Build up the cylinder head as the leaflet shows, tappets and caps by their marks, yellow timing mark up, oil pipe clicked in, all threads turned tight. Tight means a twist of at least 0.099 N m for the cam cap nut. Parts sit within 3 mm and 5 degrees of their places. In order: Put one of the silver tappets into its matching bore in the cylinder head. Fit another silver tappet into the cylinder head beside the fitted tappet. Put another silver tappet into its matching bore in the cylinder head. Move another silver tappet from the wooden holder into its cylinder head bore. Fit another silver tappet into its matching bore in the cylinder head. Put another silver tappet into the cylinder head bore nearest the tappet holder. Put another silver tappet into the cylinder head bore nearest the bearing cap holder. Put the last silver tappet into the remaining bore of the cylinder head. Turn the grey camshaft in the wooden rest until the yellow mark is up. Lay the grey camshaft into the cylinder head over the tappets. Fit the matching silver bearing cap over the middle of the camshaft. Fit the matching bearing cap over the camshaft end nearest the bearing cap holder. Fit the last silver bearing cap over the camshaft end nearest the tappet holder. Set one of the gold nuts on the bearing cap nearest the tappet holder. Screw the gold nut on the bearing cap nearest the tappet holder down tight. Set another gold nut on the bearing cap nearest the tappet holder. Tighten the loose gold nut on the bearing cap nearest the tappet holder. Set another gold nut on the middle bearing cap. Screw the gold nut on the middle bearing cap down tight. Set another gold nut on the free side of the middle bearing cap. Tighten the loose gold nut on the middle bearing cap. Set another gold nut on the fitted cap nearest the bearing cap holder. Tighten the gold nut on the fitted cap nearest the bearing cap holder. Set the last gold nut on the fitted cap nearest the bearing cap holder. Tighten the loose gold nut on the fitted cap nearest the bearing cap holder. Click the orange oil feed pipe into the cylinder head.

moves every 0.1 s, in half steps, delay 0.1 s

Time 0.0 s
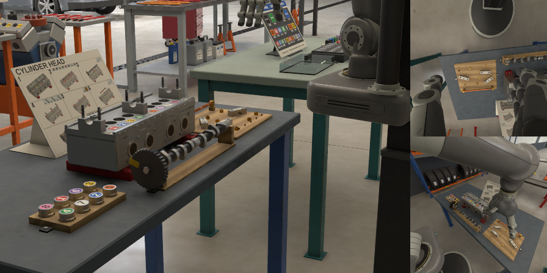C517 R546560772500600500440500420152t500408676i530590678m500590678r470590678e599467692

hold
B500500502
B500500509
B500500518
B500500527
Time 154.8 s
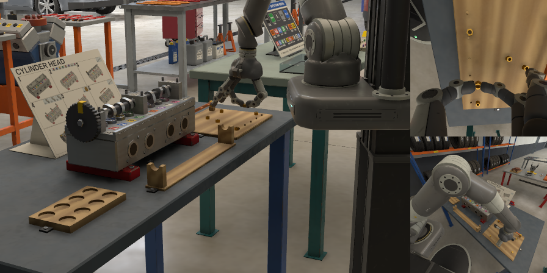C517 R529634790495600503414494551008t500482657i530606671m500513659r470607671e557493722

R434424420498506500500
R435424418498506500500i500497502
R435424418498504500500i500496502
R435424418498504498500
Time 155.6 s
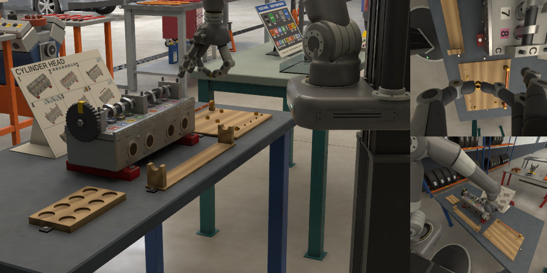C517 R501603756496600504419494558008t500482657i530598675m500513659r470607671e554476691

R418486402498506500500
R418496402498506500500
R419498400498506500500
R419498398498506502500
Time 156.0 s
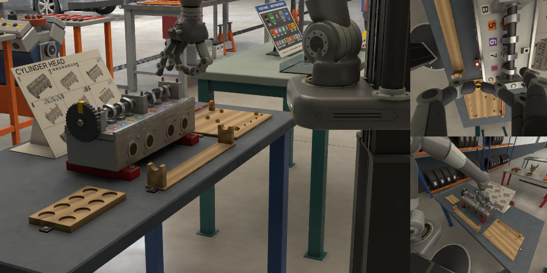C517 R483598735496600504422495562008t500482657i530596676m500513659r470607671e552474684

R419498398500506502500
R419498400500506500500
R419498400498506502500
R419498400500506502500
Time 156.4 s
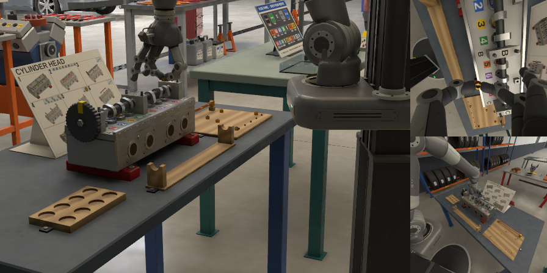C517 R463598709497600504425495566008t500482657i530595676m500513659r470607671e542475677

R421498401500506500500
R419500400500506502500
R419504400498506502500
R421502401498506502500
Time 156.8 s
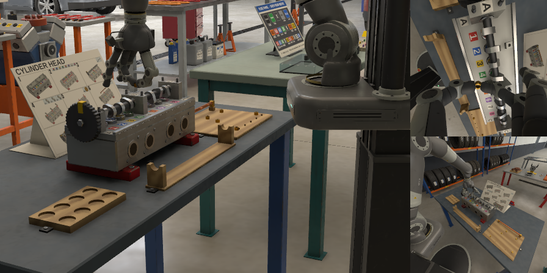C517 R447598689496600504428495570008t500482657i530595676m500513659r470607671e534479674

R422502405500506502500
R429506414500506500500
R452516440
R475526471500502502500
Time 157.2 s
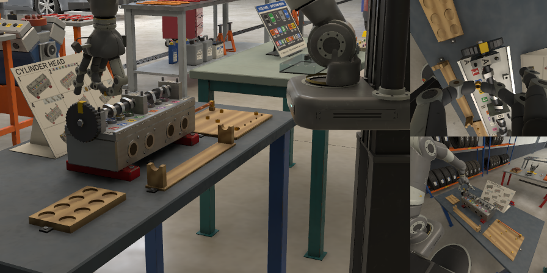C517 R430599668497600504432495573008t500482657i530595676m500513659r470607671e520486667

R493518493e491508505
hold
hold
R500498500
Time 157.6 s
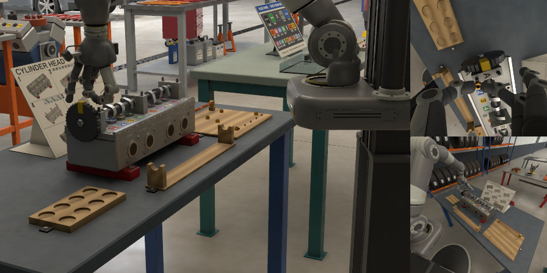C517 R426602664497600504433495574008t500482657i530595676m500513659r470607671e517489667

R500500500
R502508498500496500500
R502516498500492500500
R502518498500494500500
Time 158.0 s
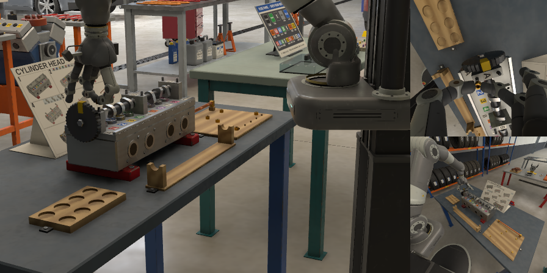C517 R427603664496600504431495572008t500482657i530595676m500513659r470607671e517489667

R500516500
R500512502
R498512504500504500500
R500508502500530500500
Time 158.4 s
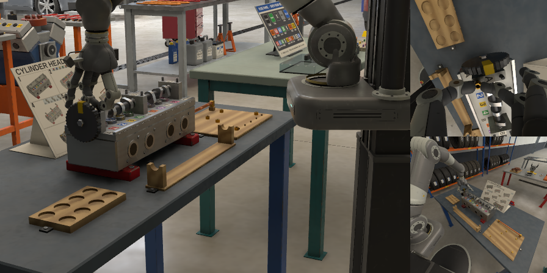C517 R427606664496600504430495571008t500482657i530595676m500513659r470607671e516490667

R500502502500552500500
R500502502500538500500
hold
hold
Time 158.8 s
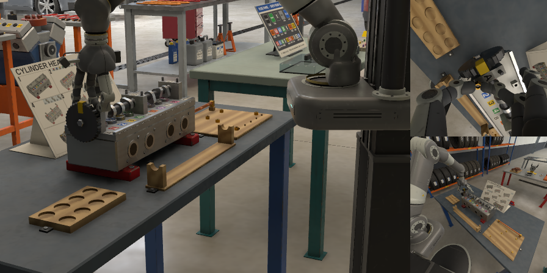C517 R427607664497600504451495587008t500482657i530595676m500513660r470607671e515490665

Rt500503498i500499500m500495498
Rt500501499m500498499
R500500502t500499500i500501500m500501500
Rt500498500i500501500m500502500
Rt500497500m500503500
Rt500496500m500504500
Rt500494500i500514492m500506500r500509494
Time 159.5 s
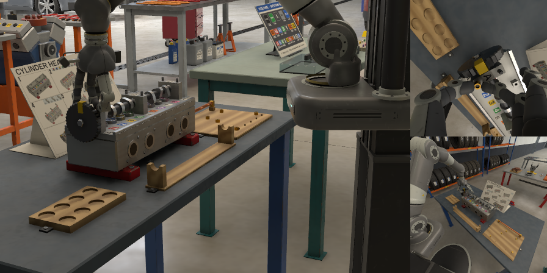C517 R427607664497600504451495587014t500479657i530596676m500516660r470607671e515490665

Ri500517491r500510493
Rt500499500i500517490m500504500
Rt500500501i500516489r500505496
R500500500500496500500t500501501r500505496
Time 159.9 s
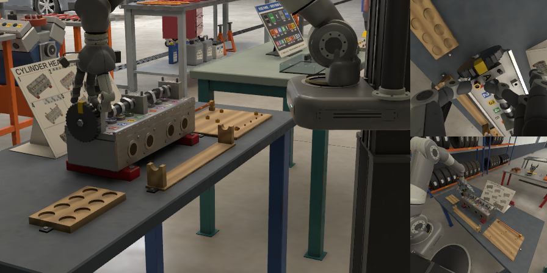C517 R427607664497600504451495587023t500475657i530613667m500521660r470615665e515490665

R498496500500476500500i500509492r500505496
R498492498500452500500r500505496
R497494490500442500500i500504496r500505496
R498500482500444500500i500503497r500505495
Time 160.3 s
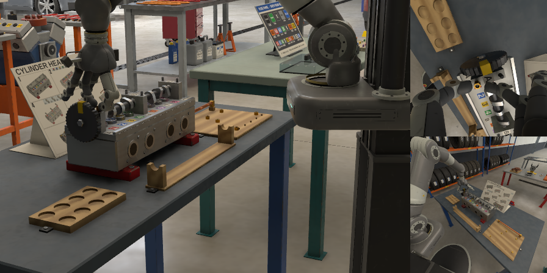C517 R426606664496600504431495572023t500476658i530619662m500522660r470620661e515490666

R513506477500452500500i500503497r500504496
R526508483500472500500i500503497r500504496
R521504496500526500500i500503497
R511502505498580500500i500503497
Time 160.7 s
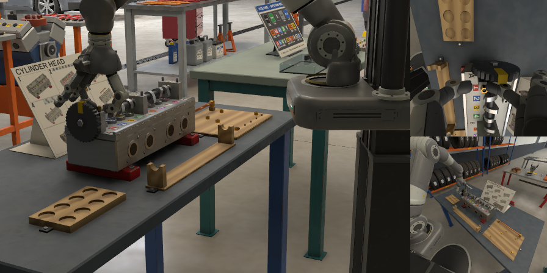C517 R429607660495600503415494552027t500476658i530618663m500526661r470621661e517489668

R513504506498604498500i500503497m500493499
R520502500500606498500i500504497m500491498e501498474
R507496507500552500500m500490497
R485492526500476502500m500492497
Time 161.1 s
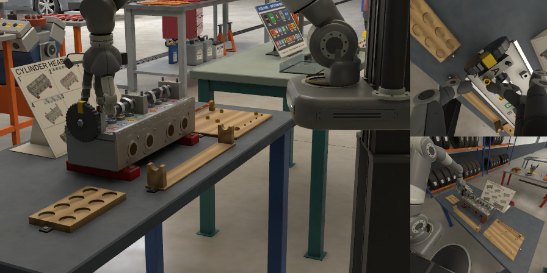C517 R431607662498600505467495594023t500476658i530618663m500522661r470621660e517488663

R473492521500426500500i500505496
R473496491500402500500i500505496m500499500
R491502473500414500500i500504496m500502501r500505496
R517508474502442500500m500503501
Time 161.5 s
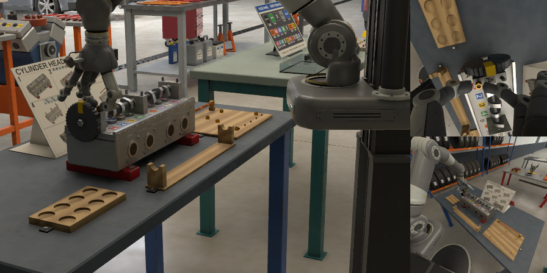C517 R427607661496600503418495557019t500476658i530623659m500519659r470622660e516490668

R523508491500498500500i500503497m500503501
R516504502498562500500r500501499
R513504508500598500500
R520504504500608498500m500493498
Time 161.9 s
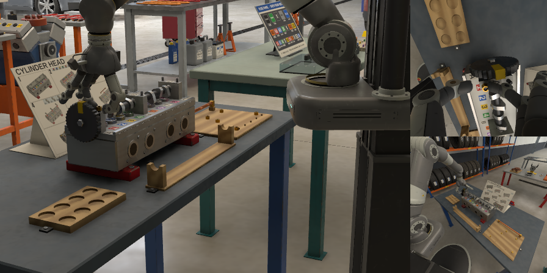C517 R429607661496600504439494579029t500476658i530622659m500528662r470625656e517488664

R516500502500578500500m500491497
R494492517500506502500m500491497
R477490526500442500500m500494497e494506536
R471496505500410500500m500496498
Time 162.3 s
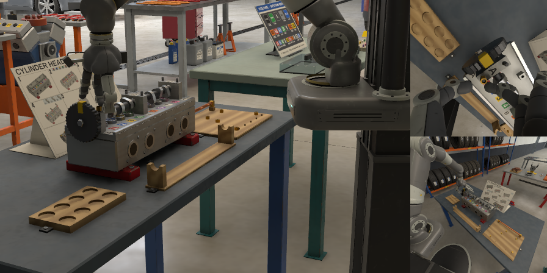C517 R430607664497600505455494589021t500476658i530622659m500520660r470625656e517488662

R482502480500406500500m500501500
R507504471500430500500m500503502
R524508483500472500500
R520506500500538500500
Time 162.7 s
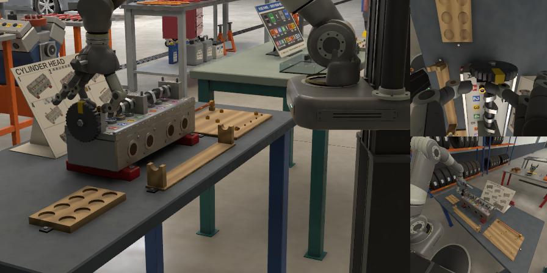C517 R428607660495600503413495550023t500476658i530623659m500523660r470625657e516489668

R513504510500590498500
R515506508498606498500m500493498
R518502500498598500500m500491497
R505494511500536502500m500491496
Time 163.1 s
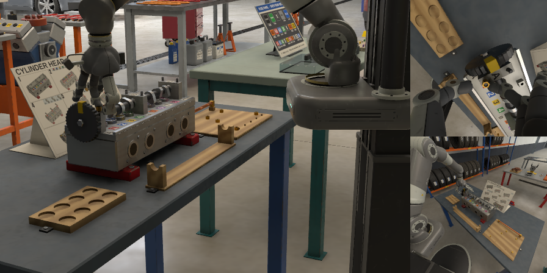C517 R430608662498600504458495590027t500476658i530623659m500526662r470625657e517489664

R485490526502464500500m500493497
R472494515500420500500m500495498
R473500487500402500500m500499500e489514531
R495502473500420500500m500502501
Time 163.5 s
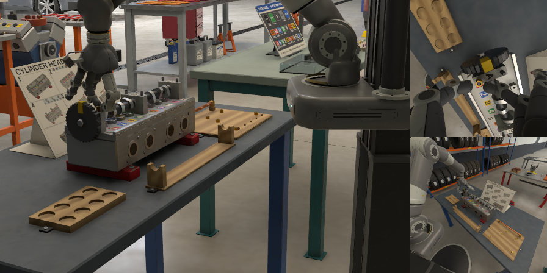C517 R427607664496600503431495573019t500476658i530623659m500518659r470625657e516489665

R521508476500452500500m500503502
R525506493500512500500m500503501
R515504508500572500500
R515504510500602500500
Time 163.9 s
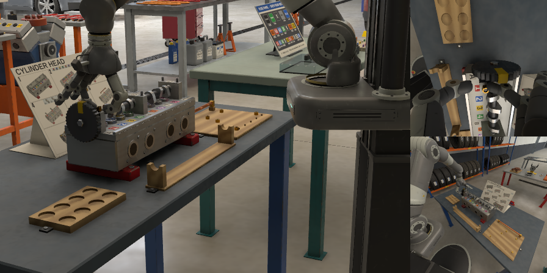C517 R429607660495600503421494561029t500476658i530623659m500528662r470625657e517489667

R520502502498608500500m500492498
R511498505500566500500m500491497
R489492523500490500500m500491497
R475492523500434500500
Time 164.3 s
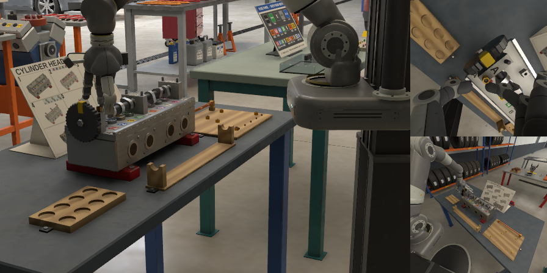C517 R431607662498600505465495593023t500476658i530623659m500522660r470625657e517488662

R474496499500406500500m500498499
R487502474500410500500m500502501
R511506473500436500500m500503501e506496517
R524508487500484500500m500503501e511490505
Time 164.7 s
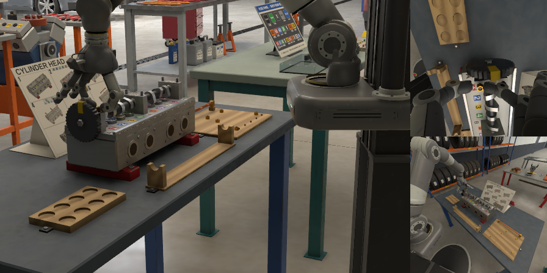C517 R427607661496600503416495554021t500476658i530623659m500520659r470625657e516490667

R518506502500550500500e506494487
R513506510500596498500
R517504506500608500500m500493498
R518500502500590500500m500491497
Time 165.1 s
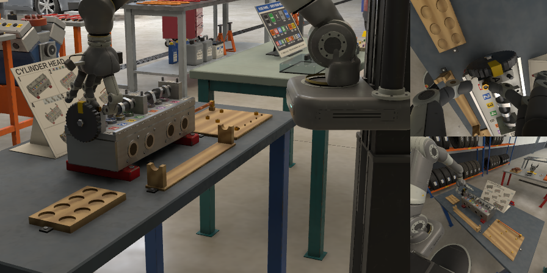C517 R429608661497600505445495583029t500476658i530623659m500528662r470625657e517489665

R500494514500520500500m500491497
R479492528500452500500m500493498
R473494511500414500500
R476498483500406500500m500501501
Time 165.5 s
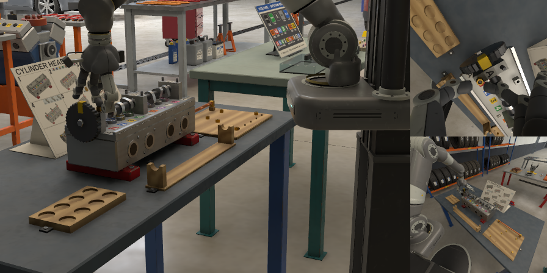C517 R428607665497600504444495582020t500476658i530623659m500519659r470625657e517489664

R484498478500440500500m500503501
hold
hold
hold
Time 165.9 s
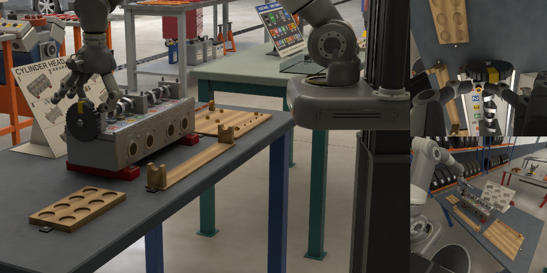C517 R425607662496600503418495557021t500476658i530623659m500521660r470625657e515491667

R517504490500484500500m500501500
R530510485500478500500
R523506496500526500500
R513504508498582500500e502498484
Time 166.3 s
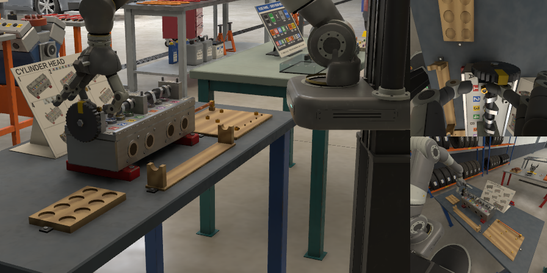C517 R429607660495600503414494551027t500476658i530623659m500527661r470625657e517489667

R513506508498604500500m500493498e500498478
R518502500500604498500m500491498e501496470
R507496507500550500500m500490498
R487492525500474500500m500492498
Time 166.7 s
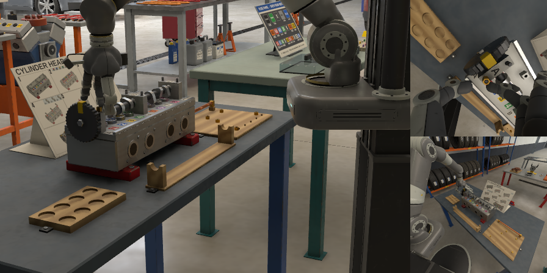C517 R431608661498600505468495595025t500476658i530623659m500524661r470625657e517488662

R473492521500424500500
R471498491500402500500m500499499
R491502473500414500500m500503501
R517508474500444500500
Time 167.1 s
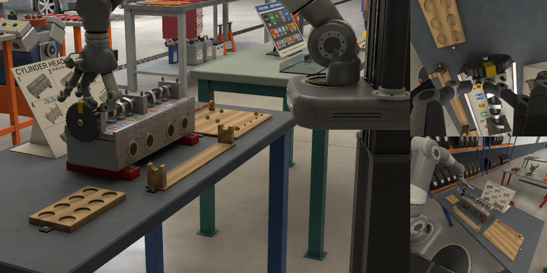C517 R426607662496600503421495562019t500476658i530623659m500518659r470625657e516490667

R525508491500498500500m500503501
R516504504500562500500
R513504508500600500500
R518504502500608500500m500493498e501496472
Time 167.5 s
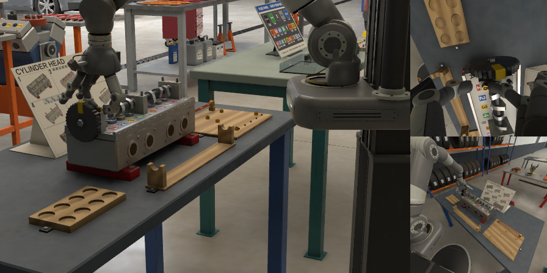C517 R429608661496600504432494573029t500476658i530623659m500528662r470625657e517489666

R514498502500578500500m500491497
R496494518500504500500m500491497
R479492526500442500500m500494497
R473496505500410500500
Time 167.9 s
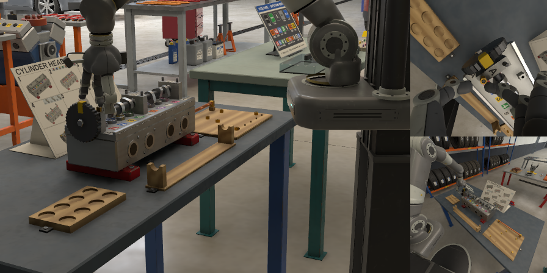C517 R430607664497600505455494589021t500476658i530623659m500520660r470625657e517488663

R480500480500406500500m500501500
R505504472500430500500m500503502
R524508483500472500500
R520506498500538500500
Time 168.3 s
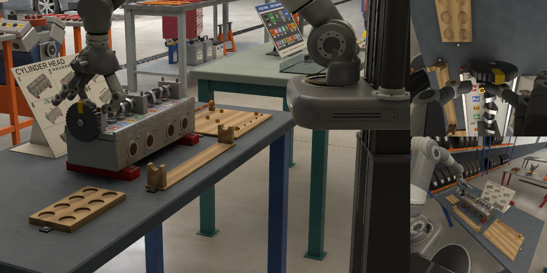C517 R428607660495600503413494550023t500476658i530623659m500523660r470625657e516490668

R513504506500588500500m500497499
R516506504498606498500m500493498
R518502498498600500500m500491497e501498476
R505496511500536500500m500490497
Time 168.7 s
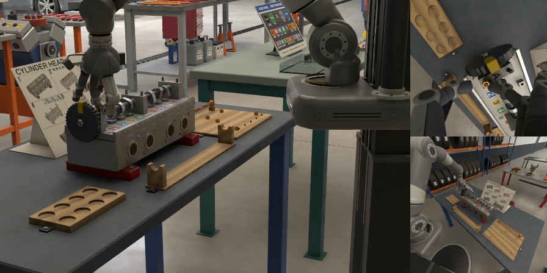C517 R430608661498600504458495590028t500476658i530623659m500527662r470625657e517488663

R485492528500464500500m500492497
R474494517500420500500m500494498
R475498487500402500500m500501500
R495502471500420500500m500503501
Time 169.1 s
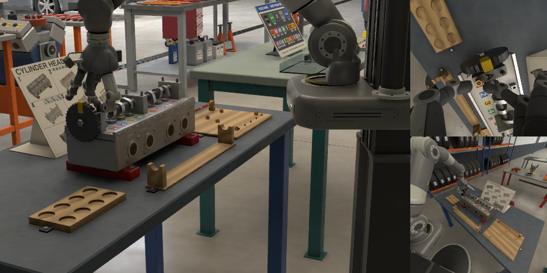C517 R427607664496600503431495573019t500476658i530623659m500518659r470625657e516489666

R519508476500450500500
R523506494500510500500
R515502508500574500500
R515504510500604500500
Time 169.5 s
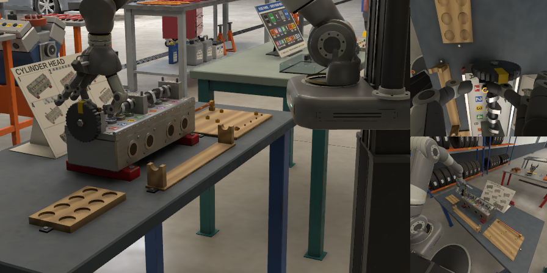C517 R429608660495600503421494561028t500476658i530623659m500528662r470625657e517489667

R520504502500608500500m500492498e503498474
R511496505500564500500m500491498e501500490
R490492521500490500500m500492498
R475492523500434500500m500495498
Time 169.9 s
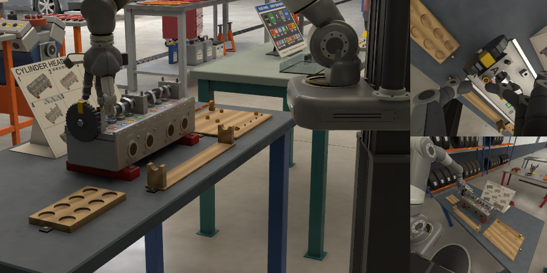C517 R431607662498600505464494593022t500476658i530623659m500521660r470625657e517488662

R474498497500406500500m500499499
R487500476500410500500m500502500
R511506473500436500500m500503501
R524508487500484500500
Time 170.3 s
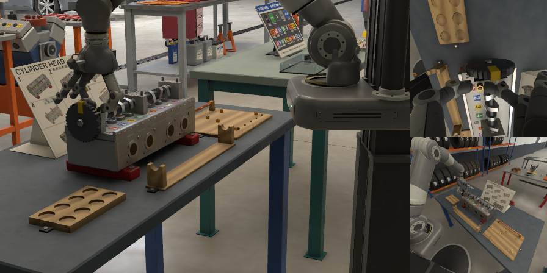C517 R427607661496600503416495554020t500476658i530623659m500520659r470625657e516490668

R518504500500550500500
R513504506500594498500
R518506504498608498500m500493498
R516502500498590500500m500491498
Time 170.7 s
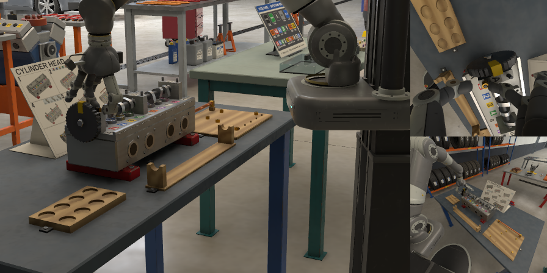C517 R430608661497600505444495583029t500476658i530623659m500528662r470625657e517489664

R498494514500522502500m500490497
R481492528500452500500
R473494511500414500500m500495498e490510537
R478500483500404500500m500501500
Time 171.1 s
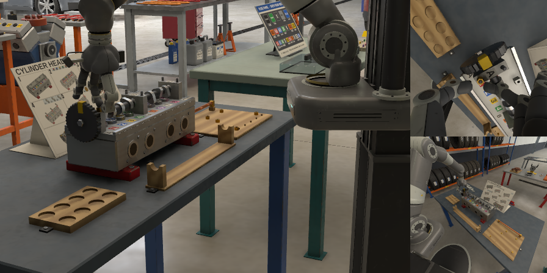C517 R428607665497600504444495582020t500476658i530623659m500519659r470625657e517489664

R501504472500424500500m500503501
R523508478500460500500
R523504496500524500500m500502501
R515504508500582500500
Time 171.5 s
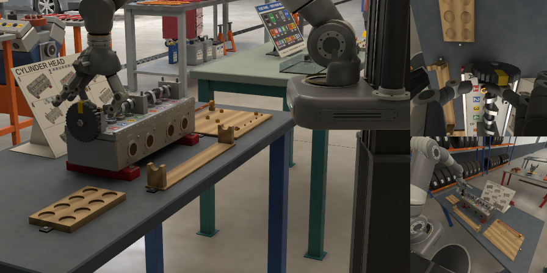C517 R429608660495600502414495551026t500476658i530623659m500525661r470625657e517489668

R515504508500606500500m500494498
R520502500500606500500m500491498
R507496507500552500500m500490497
R487492527500476500500m500492497
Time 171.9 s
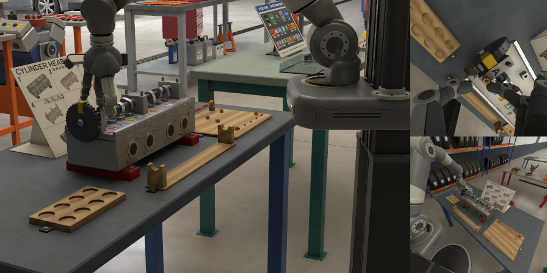C517 R431608661498600505467495594025t500476658i530623659m500524661r470625657e517488662

R473494521500426500500m500495498
R473498493500402500500m500499500e488514533
R480498478500422500500m500502501
R491498489500466500500m500503501
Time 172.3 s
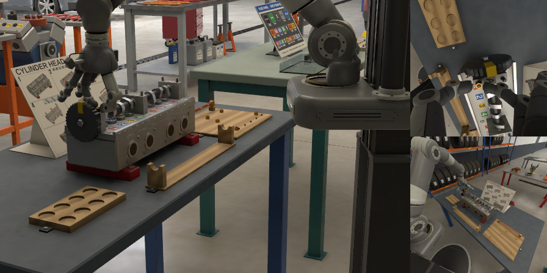C517 R426607662496600503422495562019t500476658i530623659m500518659r470625657e516490667

Rm500503501
hold
hold
R511504493500492500500
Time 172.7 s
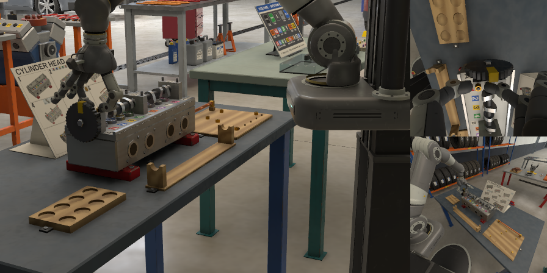C517 R426607662496600503418495556022t500476658i530623659m500521660r470625657e515491668

R526508487500476500500
R525506491500506500500
R516504504500564500500
R513506508500598498500
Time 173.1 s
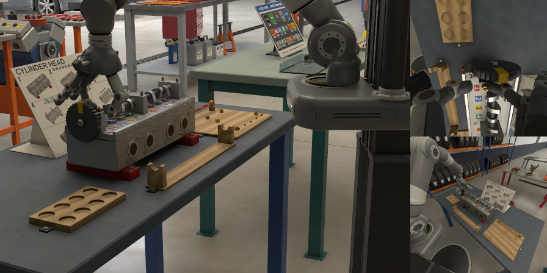C517 R429607660495600503420494559028t500476658i530623659m500527662r470625657e517489668

R518504502498606498500m500492498
R512500501498576500500m500491497
R494494517500504500500m500491497
R479492526502442500500m500493497
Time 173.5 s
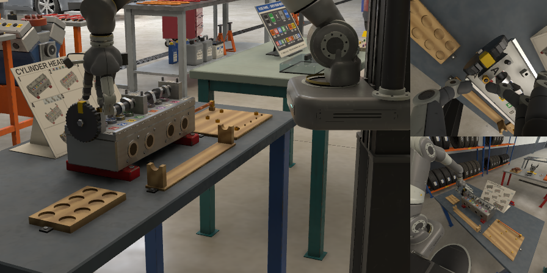C517 R431608662498600505467495594023t500476658i530623659m500522660r470625657e517488662

R471496505500408500500
R480500480500406500500m500502501e491510529
R505504472500430500500m500504502
R524508483500472500500
